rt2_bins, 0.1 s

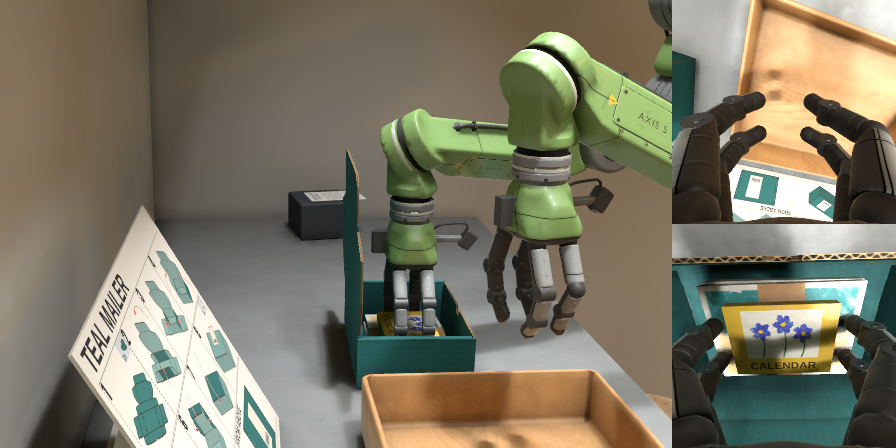R 537 -31 47, 0 0 -100, 4 100 0, 111, tips 19 -64 147, 18 64 147, -18 63 147, -18 -64 147. L 458 257 165, 0 0 -100, -27 96 0, 34, tips 18 25 147, 18 -25 147, -18 -25 147, -18 25 146. Base. Camera 767 1185 517, -10 -96 -26, -99 10 2

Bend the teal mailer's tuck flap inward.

0 128 128 133 128 128 128 29 128 128 128 128 128 128 128 128 128 128 128 128 128 128 128 128 128 128 185 128 128 128 128 128 128 128 128 128 128 128 128 128 128 128
